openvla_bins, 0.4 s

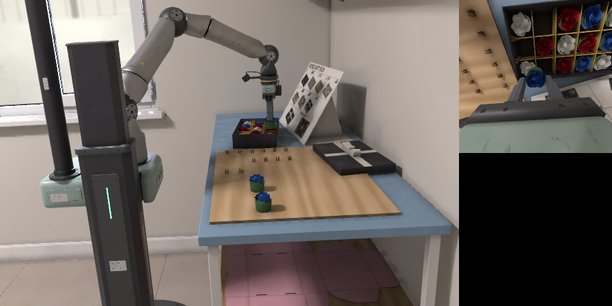R 154 -142 1687, 6 96 29, 14 -29 95, 42. Camera 475, -6 -96 -29

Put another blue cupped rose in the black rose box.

127 123 149 128 128 128 94
